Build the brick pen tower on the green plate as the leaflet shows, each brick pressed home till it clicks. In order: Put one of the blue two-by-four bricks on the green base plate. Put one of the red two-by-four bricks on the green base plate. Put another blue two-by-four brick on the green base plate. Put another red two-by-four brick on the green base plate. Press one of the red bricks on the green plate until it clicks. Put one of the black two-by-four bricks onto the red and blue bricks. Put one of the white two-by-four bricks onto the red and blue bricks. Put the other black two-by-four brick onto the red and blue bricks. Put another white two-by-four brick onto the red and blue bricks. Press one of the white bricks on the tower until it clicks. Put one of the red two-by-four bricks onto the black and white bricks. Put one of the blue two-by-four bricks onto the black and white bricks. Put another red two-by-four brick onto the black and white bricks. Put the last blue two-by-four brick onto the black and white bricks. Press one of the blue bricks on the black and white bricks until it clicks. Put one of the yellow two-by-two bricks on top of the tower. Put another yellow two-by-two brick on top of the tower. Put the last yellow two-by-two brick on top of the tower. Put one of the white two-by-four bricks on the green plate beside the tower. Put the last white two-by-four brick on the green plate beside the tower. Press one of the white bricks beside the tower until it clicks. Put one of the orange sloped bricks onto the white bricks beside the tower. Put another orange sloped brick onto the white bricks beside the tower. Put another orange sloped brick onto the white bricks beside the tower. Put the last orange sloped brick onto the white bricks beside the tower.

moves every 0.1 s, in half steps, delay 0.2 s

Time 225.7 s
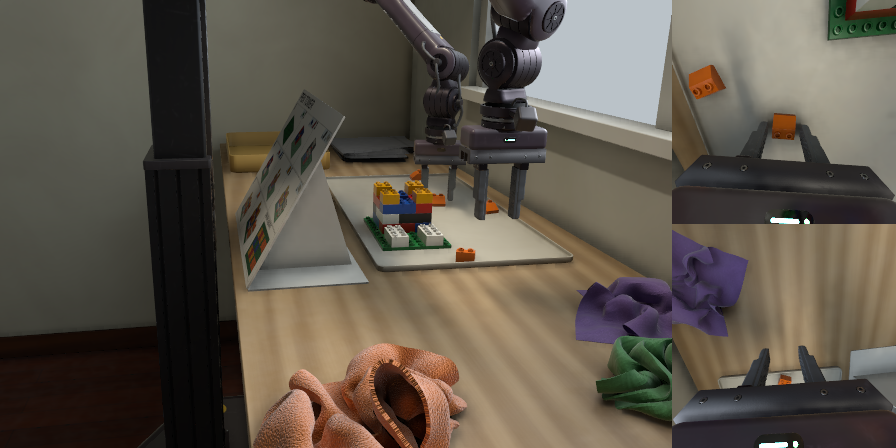C517 R559566483500600500401500486040e518456436 L558593613500600500400500503045e520473653

L498498501500500500460
L498500501500500500469
hold
hold
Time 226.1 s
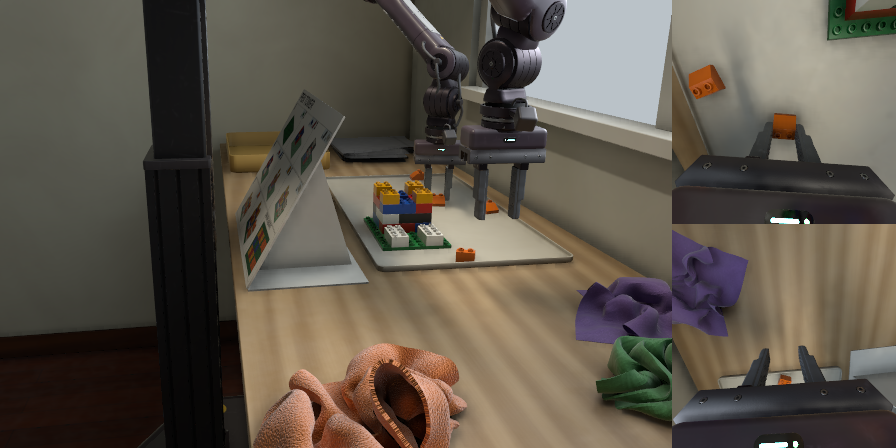C517 R559566483500600500401500486040e518456436 L558593613500600500400500503030e520473653

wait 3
L498488501
L498472499
L500450500
L497434497
L486432475498498499500
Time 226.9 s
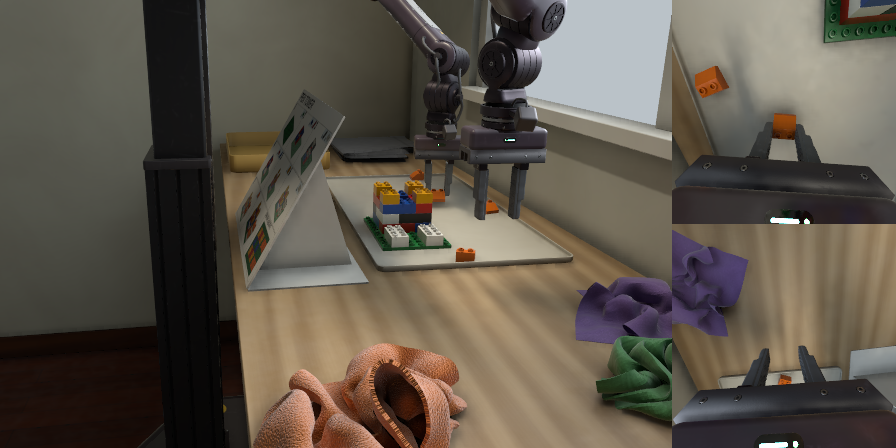C517 R559566483500600500401499486040e518456436 L558589612500600500400500503030e520471654

L476440452500496500500
L467452431500494500500e519488483
L460462418500494500500
L460470412500494500500
